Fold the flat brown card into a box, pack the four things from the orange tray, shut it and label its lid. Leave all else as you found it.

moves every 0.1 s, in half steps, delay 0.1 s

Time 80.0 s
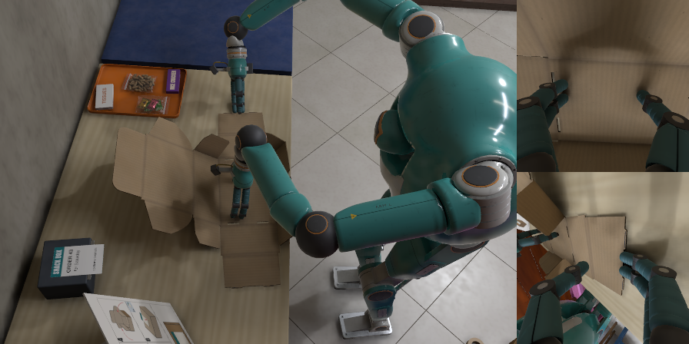C554 R497781513505569427495573568045t500471646i512533648m488533649e558704564 L498789437486599497493502600100t500559646i512443647m488441647e540723372

R502492489481498498500i500491498m500491498
R501490487481498498500i500490498m500490498 Lm500511501
R501492485i500490498m500490498 Lm500512501
Ri500490498m500490498
Ri500490498m500491498 Lm500512502
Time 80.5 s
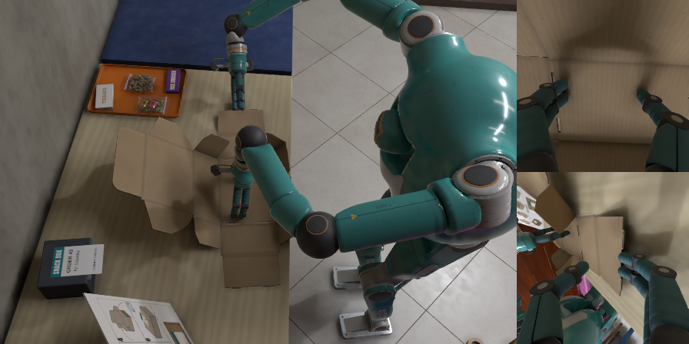C554 R497778514505562422495578562041t500471646i512529647m488529647e559706565 L498789437486599498493501600100t500559646i512443647m488441646e540723372

Rm500492498
Lm500512502
hold
R500502482 Lm500513502
R502492479502498498500i500495500m500495500
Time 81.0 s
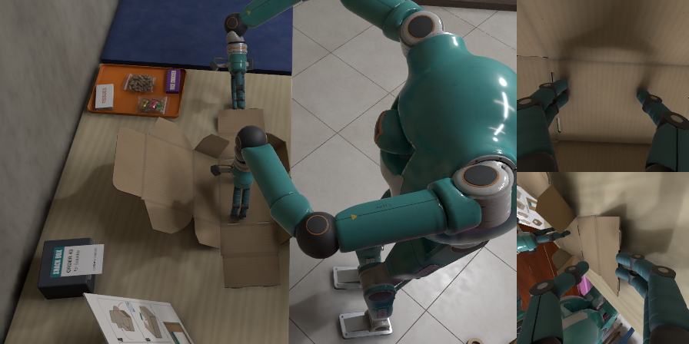C554 R497778514505562422495578562038t500471646i512526646m488526646e559706565 L498789437486599498493501600100t500559646i512443647m488441646e540723372

R501478475508498498500m500496500 Lt500501500
R501470467514498499500
R501466459518498500500i500496500m500497500
R502464451518498500500m500498500 Lm500513503
R502468444516498501500i500497501
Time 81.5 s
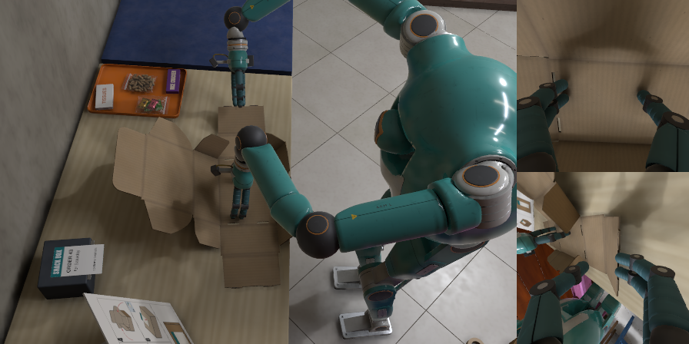C554 R498769508504573432495568573037t500471646i512525646m488524646e560695565 L498789437486599497493502600100t500559645i512443647m488442646e540723372

R501476440510498500500i500499501m500500501
R502486442506500499500m500502501 L502526500
R500496461i500503502m500504502 Lt500499500m500513502
R498506490i500505502m500506502
R497518531i500507502m500507502
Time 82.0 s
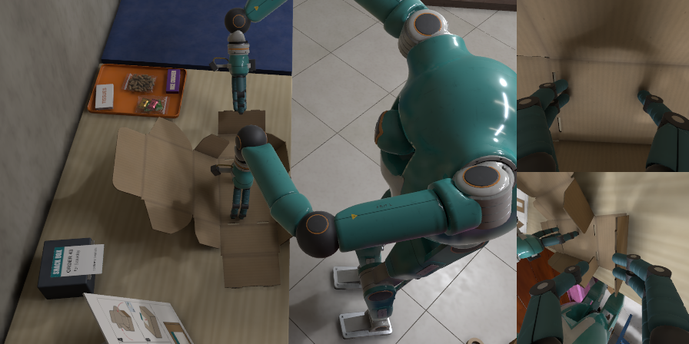C554 R499765498504577437494563577033t500471646i512521646m488522646e558691563 L498789437486599497493502600100t500560645i512443647m488442647e540723372

R493532563i500508502m500508502e506514509
R493558573i500508502m500509502e501526506
R495578562496498499500i500506501 Lt500499501
R497570523485498499500i500501500m500501500
R502548481473500498500i500499499m500498499 Lt500498501
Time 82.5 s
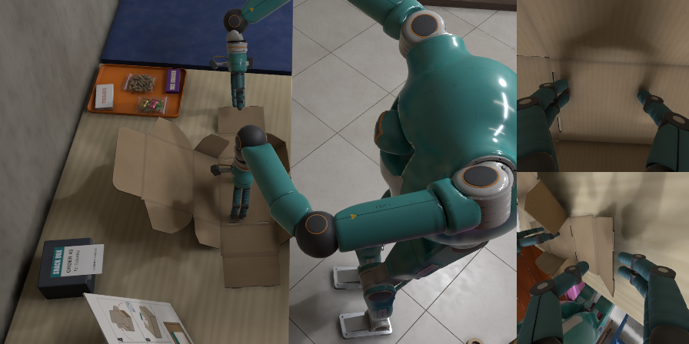C554 R498779512505574433494567574042t500471646i512530648m488531648e558700564 L498789437486599497493502600100t500560645i512443647m488442647e540723372

R501502467467502497500i500498499
R498462474462502496500m500498499
R498436474458500497500 Lt500498501
R501426465456500495500
R501422449454500496500e502508502
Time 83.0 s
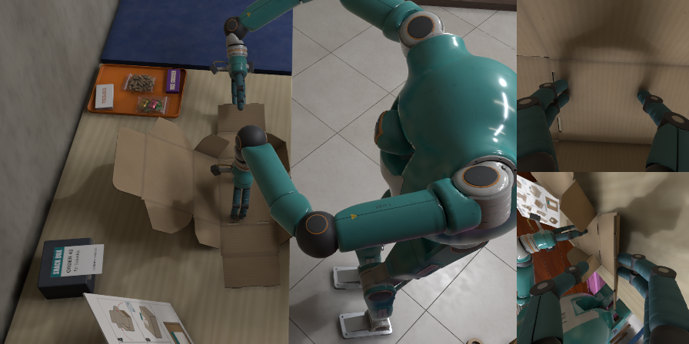C554 R498767503507546411497589546041t500471646i512529647m488529647e559707565 L498789437486599497493502600100t500560645i512443647m488442647e540723372

R502428434454500496500e498510498 Lm500513501
R504442421460500496500i500499500e495516495
R505460417469500497500e492520491
R505474417475500497500i500498500e487522486
R505490419479500498500e484528483
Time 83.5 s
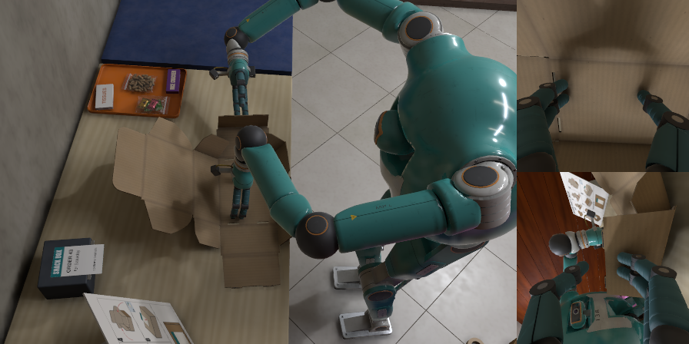C554 R500752483508514401499599514040t500471646i512528647m488528647e557711563 L498789437486599497493502600100t500560645i512443647m488442646e540723372

R504500421484500499500e483528479
R501506436489500498500 Lt500497501
R498506492498500498500
R495504552506502501500i500501500 Lm500513502
R491506582513502501500
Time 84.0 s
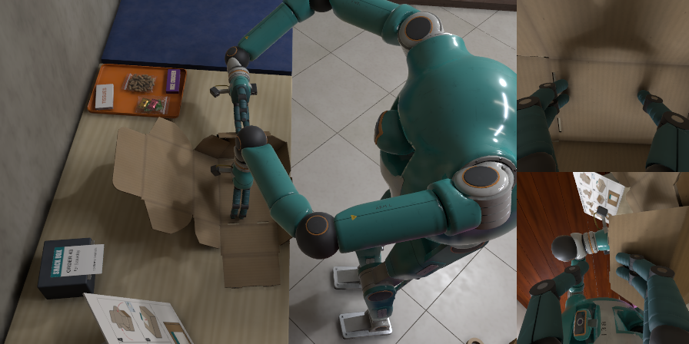C554 R501752476507508401499600508039t500471646i512526646m488527646e556714562 L498789437486599497493502600100t500560646i512443647m488442646e540723372

R489512584518500500500i500502500
R489526582523498501500e508476510
R491542582523498501500i500502500e503486505 Lm500513503
R491562584506500499500i500502500e497526497
R491574584489500498500i500501500e490566482
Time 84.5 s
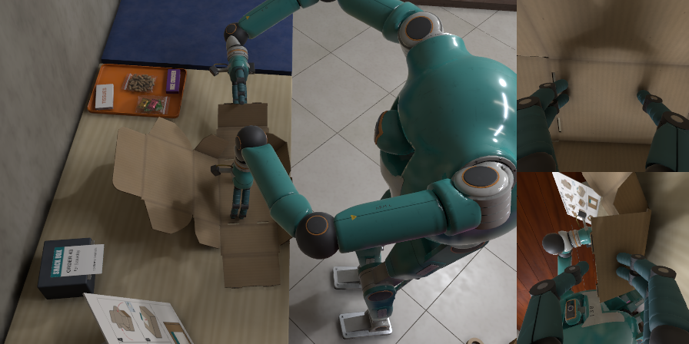C554 R499760499507523403498597523040t500471646i512528646m488528646e558712564 L498789437486599497493502600100t500559646i512443647m488442647e540723372

R493568579487500499500e486570474
R492548567i500499500 Lt500497500m500513502
R494528538
hold
R498502500
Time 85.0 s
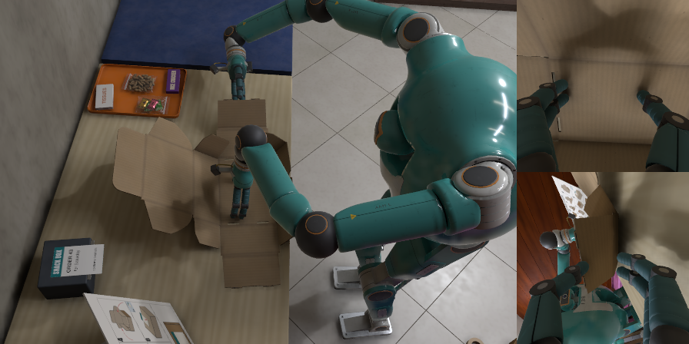C554 R498771513507517402499599517040t500471646i512528646m488528646e556724559 L498789437486599497493502600100t500559645i512443647m488441647e540723372

hold
R498494502t500496500i500504500m500505500 Lt500494501i500504500m500510501
R501450512502500500500t500487500i500513500m500513500 Lt500487501i500512500m500513500
R504404520509502502500t500480500i500520500m500520500 Li500512500m500512500
R509394504524504507500t500475500i500525500m500525500 Li500512500
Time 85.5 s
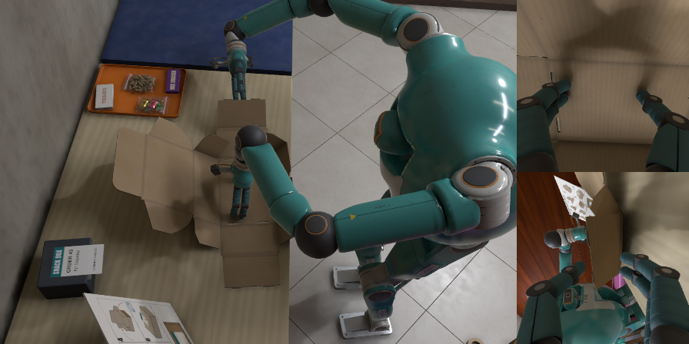C554 R498761515507520402498598520062t500459646i512539647m488539647e560715565 L498789437486599498494501600094t500557645i512452647m488440646e540723372

R512408479539506510500i500519500m500519500 Li500505500m500515501
R513418454548506512500 Lt500489500i500505500
R512422424556506513500 Lt500488500m500516501
R511434399563508515500t500498500e520408496 L503518495t500487501
R510456385563508517500 L503502495t500487501m500516502
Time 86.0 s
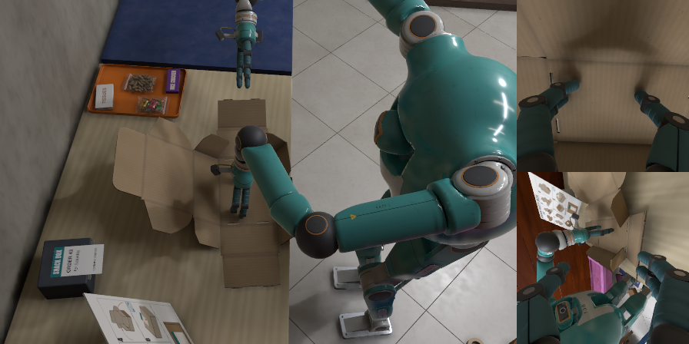C554 R502739500496562422490578562099t500442646i512558647m488557647e571687572 L498789437486599498494501600085t500553645i512459647m488444645e540723372

R508476377561508518500 L507480486t500491501m500510502
R505496372563510517500 L523448462t500489500i500511499m500510501
R505506370563510519500 L535428433502496500500t500479497i500520497m500516499
R505514370564510521500 L535450407510482492500t500506500i500498500m500501500
R501530381563512519500 L528478394519468484500t500505500m500499500
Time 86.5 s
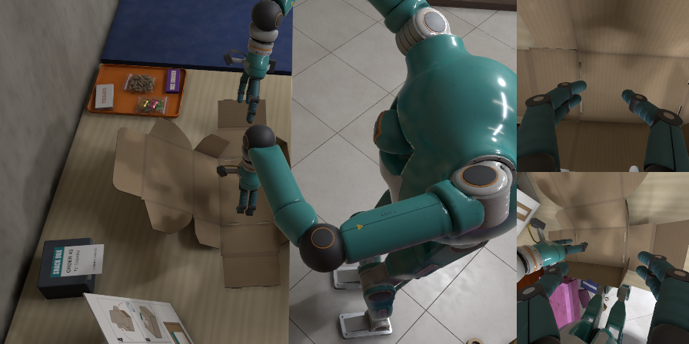C554 R505739466479593469487529595100t500441646i512558647m488558647e552670547 L504777424488599500488499599050t500534645i512471645m488463646e543717356

R496566407557512516500 L522492395527454476500t500506500i500490501m500498500
R492598434544508515500 L520492402535444472500t500501500i500495500m500499500
R492618461524504509500 L521492406536440470500t500500501
R491624477 L525492407536440470500t500501500
R491628486 L534496413537440472500
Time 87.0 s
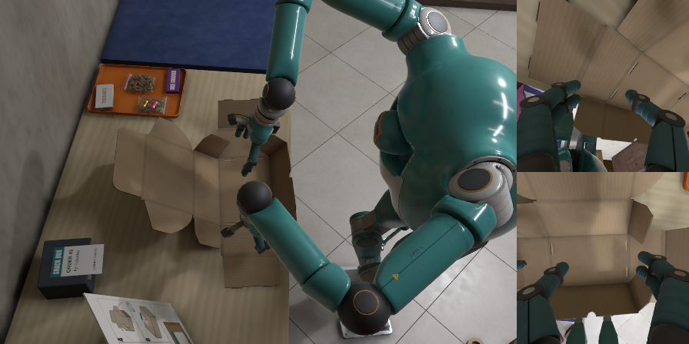C554 R503765450469595502493495600100t500441646i512558647m488558647e535675513 L511774398505595530439479576065t500542646i512460646m488460647e562719328

R493618487498498500500 L548500426537440472500
R498590492 L569508461537440472500
R500558498 L587514494539440471500
R500538502 L595516514538440469500
R502526502 L595518523536442470500
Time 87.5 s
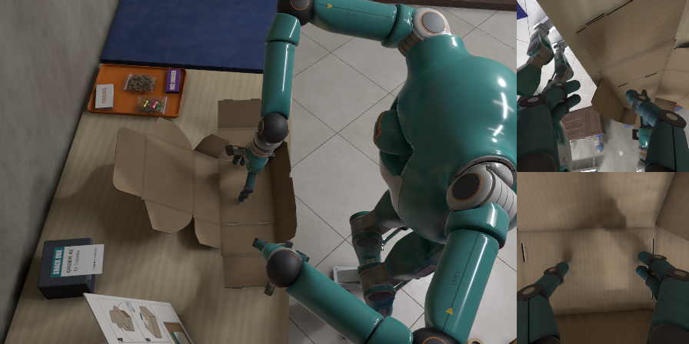C554 R501786448469595501492496600100t500441646i512558647m488558647e531689508 L530775390501577564404483522065t500542645i512460646m488459647e590718310

R500514500 L596518526537442472500
L588522536533448474500
L565530564521468483500e523506495
L540532579
L517520558
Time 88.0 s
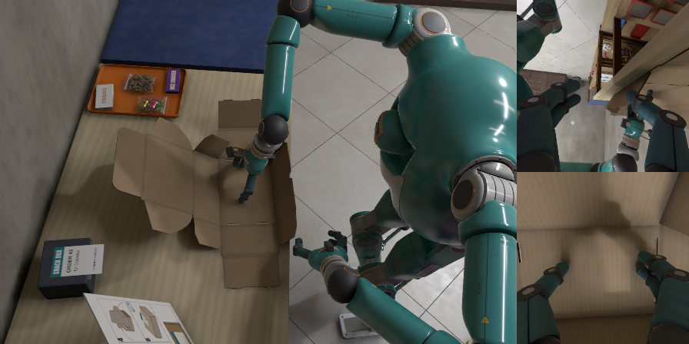C554 R501787448469595500492498600100t500441645i512558647m488558647e531690509 L549782404487562578401500483065t500542645i512460646m488459647e602717306

L503510524
R502508502 L499504504500500500500
Rt500501500 L498502500
hold
hold
hold
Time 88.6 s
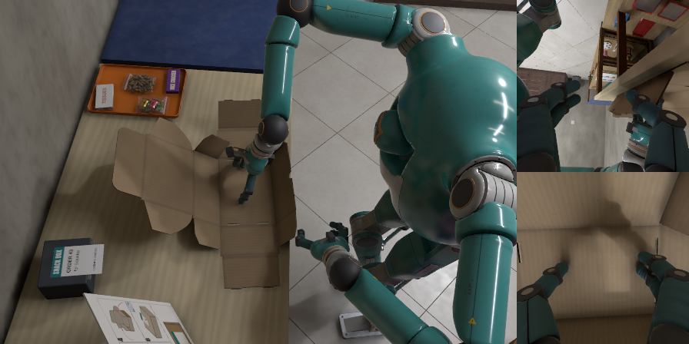C554 R501787448469595499493498600100t500440645i512558647m488558647e531690509 L550783407487562578401500484065t500542645i512460646m488459647e600719306

R500512502503500497500 L469500488
R500518502502500498500 L439498481
L424492488
Rt500501501 L423486504
L434484526
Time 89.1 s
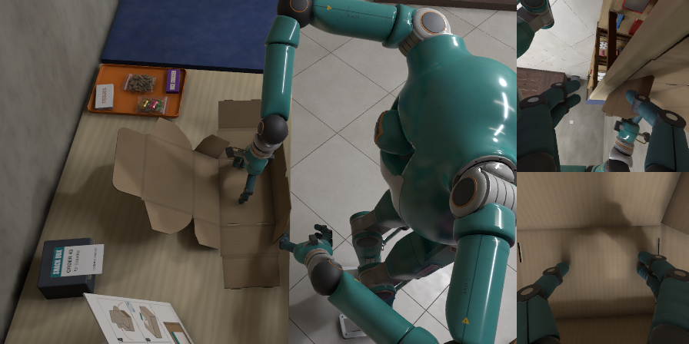C554 R501787448469595499492499600100t500441645i512558647m488559646e531691509 L535781405488561578401500484064t500541645i512460646m488459647e594724309

L452486543
L477488556t500501501
L495492564
Rm500498501 L510502563
L517512558
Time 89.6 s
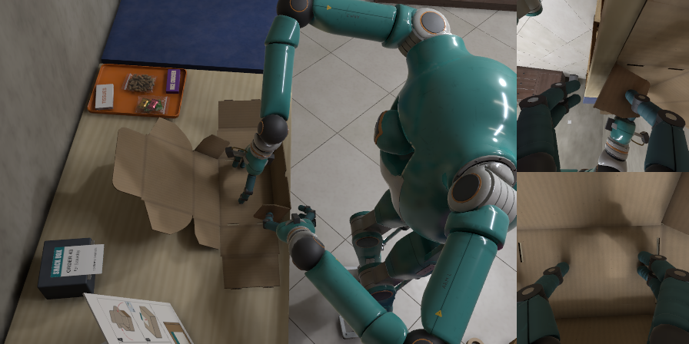C554 R501787448469595498492499600100t500441645i512558647m488559646e531691509 L530779420488562578401500484065t500542646i512460646m488459647e582728316

Rt500500501 L521520549
L520522535t500499500
L498504500
L477484470500500500500
L469480449
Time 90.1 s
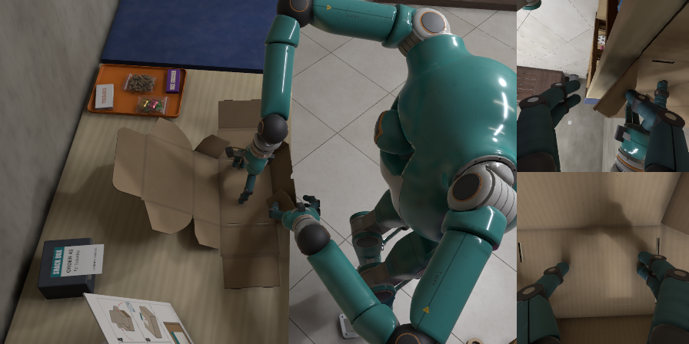C554 R501787448469595498492499600100t500441646i512558647m488558647e531691509 L532780424487562578401500484065t500542646i512460646m488459647e581730317

Rm500498501 L476486444
L493494446
L505500448
L512502440
L506504433
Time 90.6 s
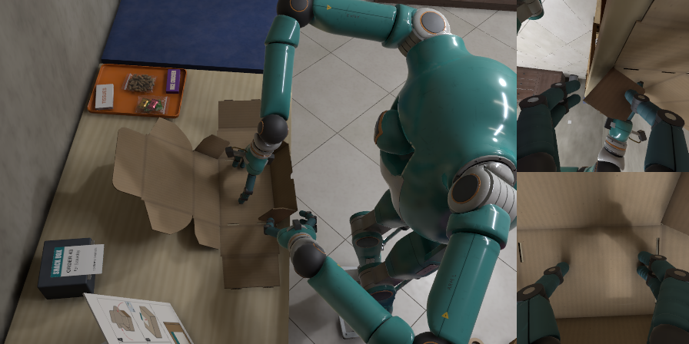C554 R501787448469595498492499600100t500441646i512558647m488558647e531691509 L531778409487562578401500484065t500542646i512460646m488459647e589725311

L463512434502490500500
Rt500499500 L414520441502478500500
L390524444502472502500
Rm500497500 L388524444502470502500
R501518504 L390524444502470502500
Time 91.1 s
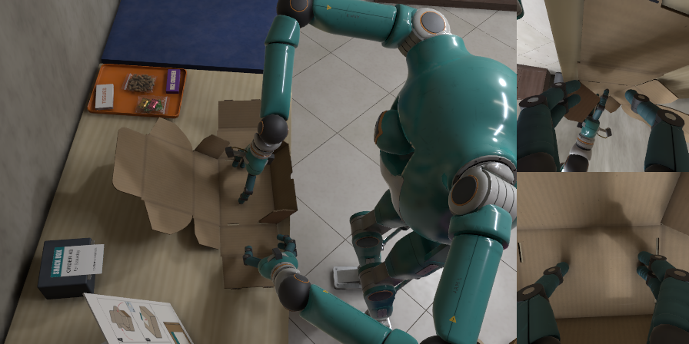C554 R501787448469595499492499600100t500441646i512558647m488558647e531690509 L510783392472560575406500466065t500541646i512460646m488459647e589728312

L388522446502472502500
L384520453502476502500
L379516463502480500500
L378510477500488500500
Rm500498501 L380504495
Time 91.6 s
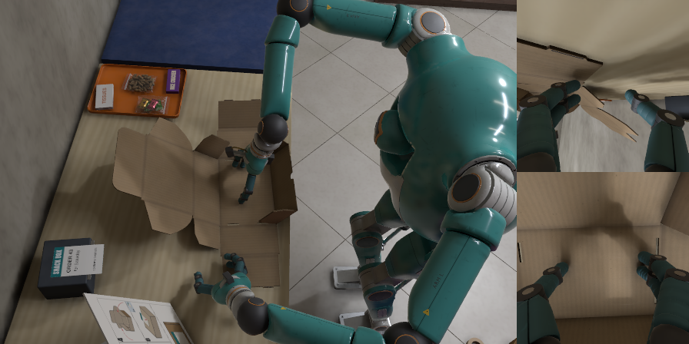C554 R501787448469595498492499600100t500440645i512558647m488558646e531691510 L479788381459558570414501449065t500541646i512460646m488459647e575736324

L400502538
L430502574
Rt500501500 L487496564
L540488534
Rt500499500 L571478526
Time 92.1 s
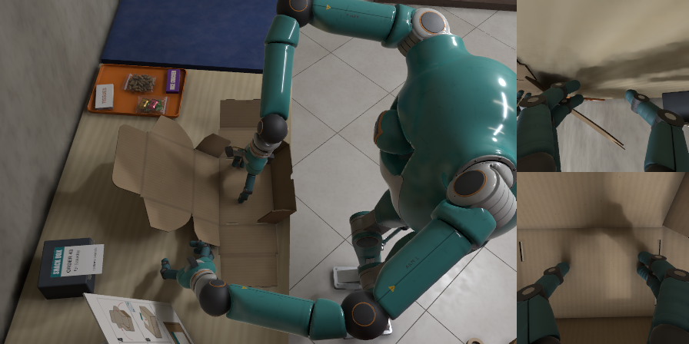C554 R501787448469595498493499600099t500443645i512558647m488559646e531690510 L468786391458559569414500448061t500541646i512460646m488466646e564736333

Rm500496501 L573468525m500492500
Rt500497500 L558466532m500492500
L538470543m500494500
Rm500496502 L517480558
L496488568
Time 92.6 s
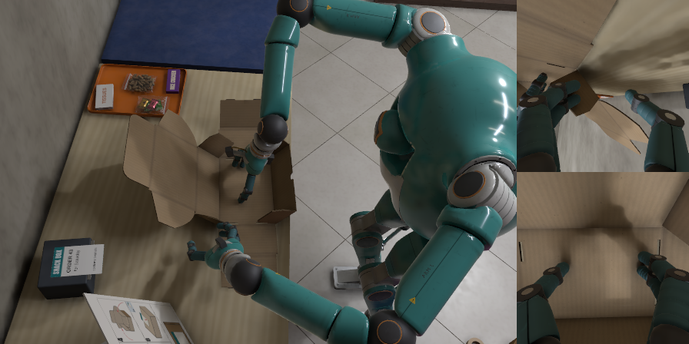C554 R501787448469595499493499600099t500442645i512558647m488559647e531691509 L481778402458559569414500448065t500541646i512460646m488458646e570730325

Rm500496501 L483502571
Rt500497501 L475516565
L476526548
L480524531500498500500
L497504505m500500501
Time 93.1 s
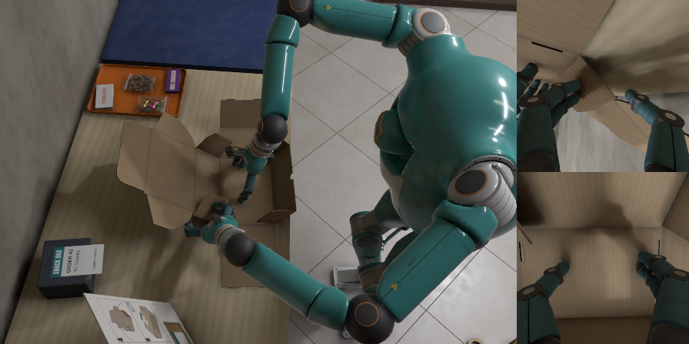C554 R501787448469595499493499600099t500442646i512558647m488558647e531690510 L476782416458559569415500448066t500541646i512460646m488457646e561732334

L514482481t500500499m500502500
L523476454i500499501m500503500
Rt500497500 L523482438
L513494436m500502500
L497504439m500501500
